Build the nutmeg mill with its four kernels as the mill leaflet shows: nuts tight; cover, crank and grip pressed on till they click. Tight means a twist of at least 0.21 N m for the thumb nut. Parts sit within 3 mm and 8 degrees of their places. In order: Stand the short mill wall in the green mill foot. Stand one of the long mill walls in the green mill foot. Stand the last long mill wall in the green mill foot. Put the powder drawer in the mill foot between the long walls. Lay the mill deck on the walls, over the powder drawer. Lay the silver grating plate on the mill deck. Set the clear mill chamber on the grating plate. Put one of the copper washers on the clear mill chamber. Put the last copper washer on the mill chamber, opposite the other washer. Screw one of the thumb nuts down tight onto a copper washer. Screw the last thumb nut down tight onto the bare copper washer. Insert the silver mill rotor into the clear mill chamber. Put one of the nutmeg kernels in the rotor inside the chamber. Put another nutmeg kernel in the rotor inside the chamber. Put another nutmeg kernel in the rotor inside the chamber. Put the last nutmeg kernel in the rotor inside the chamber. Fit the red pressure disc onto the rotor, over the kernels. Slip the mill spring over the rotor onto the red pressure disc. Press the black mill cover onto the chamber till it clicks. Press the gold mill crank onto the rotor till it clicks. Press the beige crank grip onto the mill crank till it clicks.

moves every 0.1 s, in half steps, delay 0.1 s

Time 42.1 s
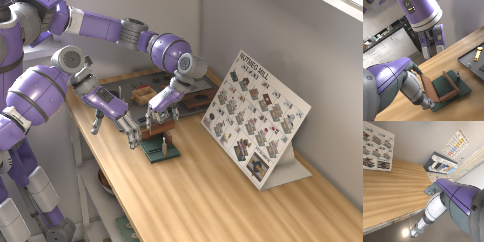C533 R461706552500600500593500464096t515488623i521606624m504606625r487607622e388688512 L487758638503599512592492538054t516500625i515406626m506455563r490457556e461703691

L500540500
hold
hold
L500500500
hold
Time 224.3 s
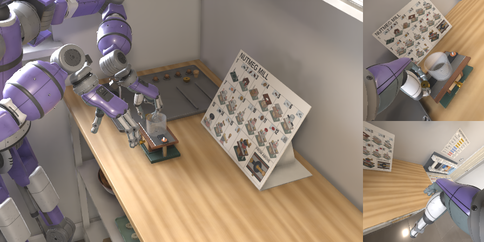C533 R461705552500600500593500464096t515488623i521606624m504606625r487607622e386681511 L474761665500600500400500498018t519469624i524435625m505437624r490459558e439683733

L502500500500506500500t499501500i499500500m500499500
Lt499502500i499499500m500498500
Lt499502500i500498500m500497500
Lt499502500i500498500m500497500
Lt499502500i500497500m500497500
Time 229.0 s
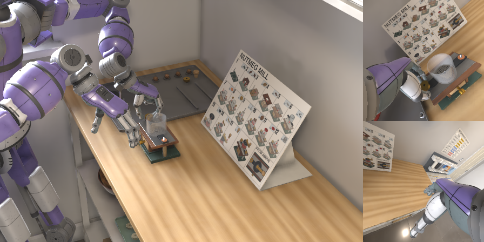C533 R461705552500600500593500464096t515488623i521606624m504606625r487607622e387681511 L474761665500600500404500472030t515476624i524431625m506430625r490460566e445686727

L501500498500432500500t500496500i500505500m500508500e543522446
L500500498500434500500t500496500i500505500m500504500
L500500500502460500500t500496500i500505500m500499500
L498500500502484501500t500496500i500505500
Lt500501500i500501500m500501500
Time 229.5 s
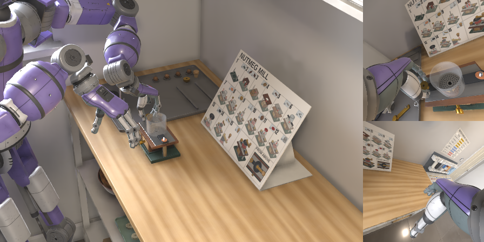C533 R461705552500600500593500464096t515488623i521606624m504606625r487607622e387681511 L475761664501600500428500431023t516472624i524436626m506433625r490460566e452690718

L500500500500506500500t500491497i499506498m500506498r500500499
L500502500500532500500t501480493i498511496m500511496r500500497
L498500500500558500500t502477492i498512495m500512495
L499498502500566500500t501481494i498510497m500509497r500500497
L499498502500566500500t499479493i498511496m500510497r500500497
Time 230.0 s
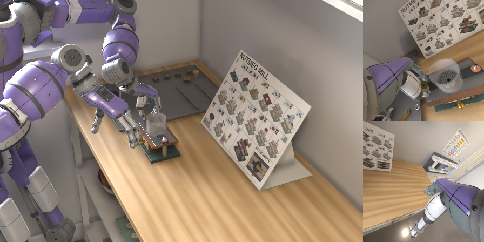C533 R461705552500600500593500464096t515488623i521606624m504606625r487607622e387681511 L475761664500600500411500454018t519469624i524437625m506436624r490460563e447687725

L499500502500558500500t497477491i498513495m500510496
L499500502500550500500t495476491i498515495r500500497
L498500500498538500500t492476491
L500498500498528500500t495483494i499512496m500506497
L500498500500516498500t497494498i499504499m500502499r500500501
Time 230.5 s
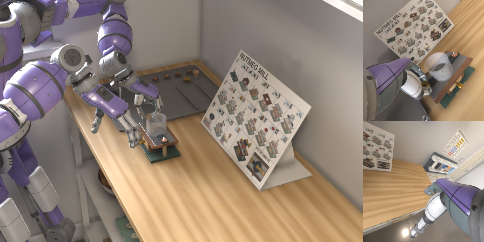C533 R461705552500600500593500464096t515488623i521606624m504606625r487607622e387681511 L475761665500600500400500497016t523468624i524436625m506437624r490460559e439683734

L500500500500506498500t500501500i500499500m500499500
Lt499501500m500498500
Lt499502500i500499500m500498500
Lt498502500i500498500m500498500
Lt499504500i500497500m500497500
Lt499503500
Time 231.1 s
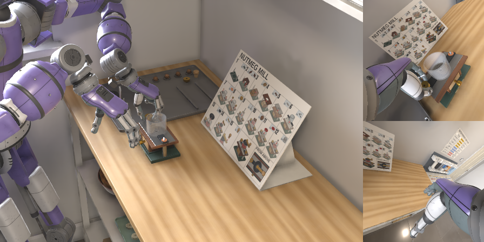C533 R461705552500600500593500464096t515488623i521606624m504606625r487607622e387681511 L475761665501600500400501502023t523471624i524433626m506434624r490460560e438683734

Lt498502500r500500501
Lt496502501i500499500m500499501r500500504
Lt494502501m500498501r500500505
hold
Lt497501500r500500502
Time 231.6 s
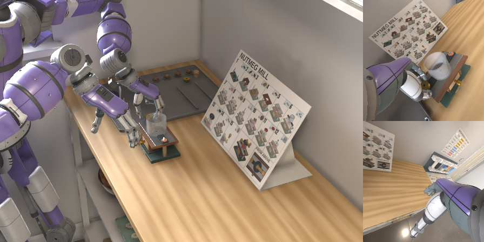C533 R461705552500600500593500464096t515488623i521606624m504606625r487607622e387681511 L475761665501600500400501502030t517476625i524431626m506431625r490460565e438683734

Lt498500500r500500501
Lr500500501
L500500500500494500500t499500500e509496494
L500500498500462502500
L501500496500426500500
L501500496500408500500
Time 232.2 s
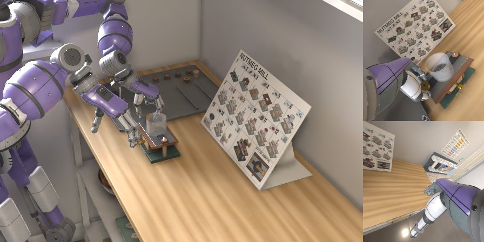C533 R461705552500600500593500464096t515488623i521606624m504606625r487607622e387681511 L475761665500600500403500474030t515476625i524431626m506430625r490460566e444685728

L501500498500408500500t500497500i500504500m501503500e553532431
L500500500500406500500t500494500i500506500m501505500
L500500500502412501500i500506500m500505500
L498502500502444501500t500498500i500506500m500505500
Lt501494498i499503499m500503499
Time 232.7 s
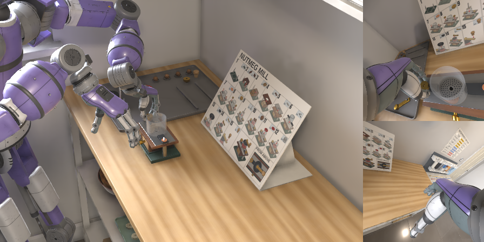C533 R461705552500600500593500464096t515488623i521606624m504606625r487607622e386681511 L475761664501600500447500415022t515472625i524436626m506434626r490460566e454693714

L498500500500496500500t502484495i498508497m499508497r500500498
L498500500500504500500t503474490i498512495m499512494r500500497
L498500500500530500500t503473490i498514495m499513494r500500497
L497498503500558500500i498514495m500514494r500500497e484476535
L497498503500568500500t500474490r500500497
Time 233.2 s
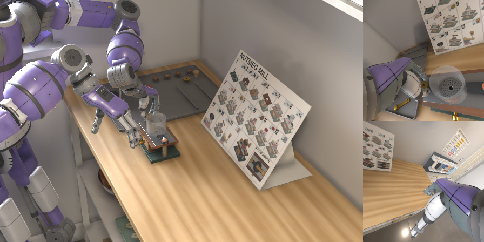C533 R461705552500600500593500464096t515488623i521606624m504606625r487607622e387681511 L475761665501600500431500428018t519469624i524437625m506437625r490460562e452691717

L498498500500566500500t497474490i498515495m500511495r500500497
L498498500500560500500t494474490r500500497
L498498500500550500500
L500498500500538500500t490475490r500499498
L500498500500528500500t493481493i497512496m500507497
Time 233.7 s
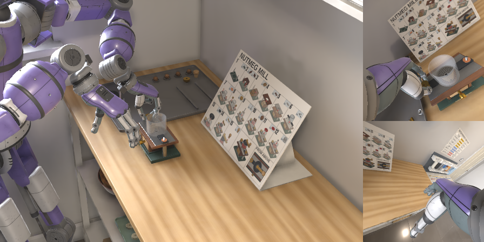C533 R461705552500600500593500464096t515488623i521606624m504606625r487607622e387681511 L474761665500600500406500466016t523468624i525436626m505438624r490460558e446687726

L501498498500516500500t499494498i499505499m500502499r500500501
Lt502501500i500501500m500499500
Lt502501500i501500500m501498500
Lt501502500i500499499m501497500
Lt500502500i500498499m500497500
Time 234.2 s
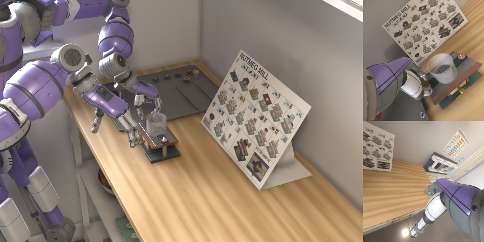C533 R461705552500600500593500464096t515488623i521606624m504606625r487607622e387681511 L474761665500600500403500476021t524471624i525434626m505435625r490459559e443685729

Lt498504500i500495500m500495500r500500501
Lt495504500i499496500m500495500r500501504
Lt494503500r500501505
Lt494502500m501499501r500500505
hold
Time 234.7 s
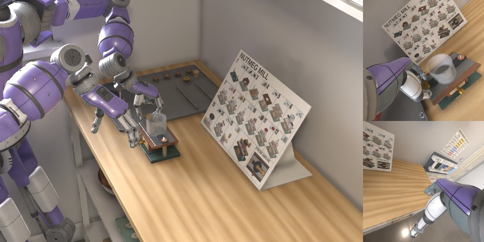C533 R461705552500600500593500464096t515488623i521606624m504606625r487607622e387681511 L474761665500600500403500476031t518475624i524430625m506430625r490460564e444685729

hold
L500500500500472500500r500500501
L501500498500442500500t499498500i500502500m500503500e540518453
L503502495500430500500t499492500i500508500m500505500
L503500497500434500500t499491500i500509500m500505500
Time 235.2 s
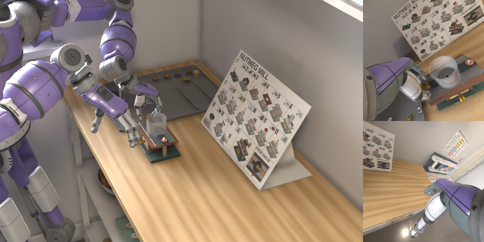C533 R461705552500600500593500464096t515488623i521606624m504606625r487607622e386681511 L475761664500600500416500445026t515473624i524433625m506433626r490460566e450688722

L500500500500458500500t500496500i499505500m500505500
Lt501496499m500503499
Lt503485495i498506497m500508496r500500498
L500500500500506500500t505475491i498512496m499512495r500500497
L500500500500530500500t504480493i499510497m499509496r500500497
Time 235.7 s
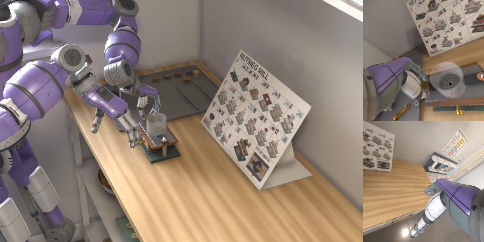C533 R461705552500600500593500464096t515488623i521606624m504606625r487607622e386681511 L475761664500600500427500432019t514470624i524436625m506436625r490460564e451690718

L500500500500558500500t504479493r500500497e475476539
L500500502500568500500t503482494m500507497r500500497
L500498502500566500500t501482494i498510497m501508497r500500497
L500498500500558498500t498479493i497512496m501508497r500500497
L500498500500550498500t495477491i497513495m501508496r500499497
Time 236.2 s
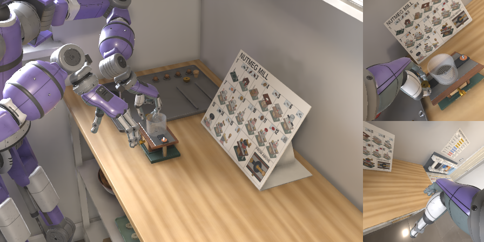C533 R461705552500600500593500464096t515488623i521606624m504606625r487607622e386681511 L474761665500600500402500481017t522469624i524436625m505438624r490460559e442685730

L500498498500538500500t493476490i498514495m501508496
L500500500500526500500t492476490m500510496r500499498
L500500502498514500500t491477491r500499499
hold
Lt490477491r500499499
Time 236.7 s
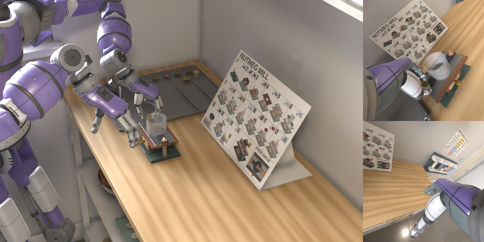C533 R461705552500600500593500464096t515488623i521606624m504606625r487607622e386681511 L475761665500600500400500502016t522468623i524437625m505437624r490458557e438682734

hold
Lt492483494i499509497m500507497
Lt497494498i500503499m500502499
Lt500501500i500499500m500499500r500501501
Lt500501500i500499500m500499500
Lt499502500i500498500m500498500
Lt499502500i500498500m500498500
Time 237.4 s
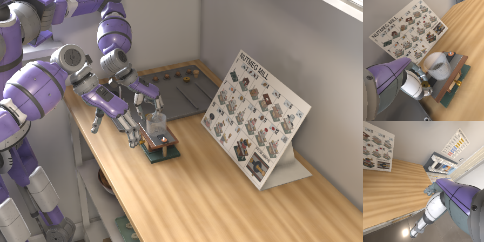C533 R461705552500600500593500464096t515488623i521606624m504606625r487607622e386681511 L475761665500600500400500502021t524471624i524434625m505435624r490458557e438682734

Lt499503500i500496500m500496500
Lt499503500i500498500m500497500
Lt498503500r500500501
Lt495502500i500499500m501499500r500501505
Lt494502500r500501505
Lt495502501m501499501r500501506
